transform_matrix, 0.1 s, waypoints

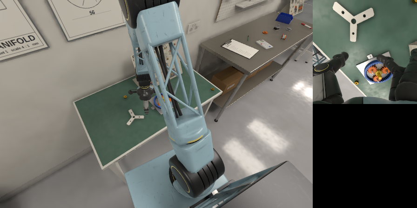R 569 -27 92, 2 0 -100, 93 -37 2, 82, tips 0 -60 176, 30 124 157, 0 45 175, -30 124 157. Camera 7 171 868, 55 -27 -79, -44 -90 0
matrix: 0.368 0.930 0.016 0.569 0.930 -0.368 -0.005 -0.027 0.001 0.016 -1.000 0.092; gripper: 0.082; thumb: 0.000 -0.060 0.176; index: 0.030 0.124 0.157; middle: 0.000 0.045 0.175; ring: -0.030 0.124 0.157

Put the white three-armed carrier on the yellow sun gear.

matrix: 0.372 0.928 0.013 0.563 0.928 -0.372 -0.003 0.009 0.002 0.013 -1.000 0.088; gripper: 0.064; thumb: 0.000 -0.051 0.176; index: 0.030 0.124 0.158; middle: 0.000 0.035 0.162; ring: -0.030 0.124 0.158
